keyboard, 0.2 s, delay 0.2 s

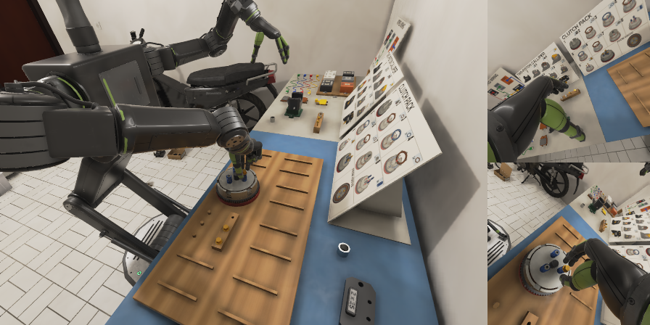R -29 399 494, 1 100 0, 27 0 96, 24, tips 15 28 125, 23 66 126, 6 67 126, -10 39 65, -21 39 59. L 79 188 864, 0 100 0, -97 0 24, 96, tips 15 12 123, 21 -106 124, 4 -106 125, -13 -107 122, -28 -104 102. Base. Camera 505, -4 60 80, 100 7 0

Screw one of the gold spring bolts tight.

R> d1 f1 w1 q25 x1 L> d1
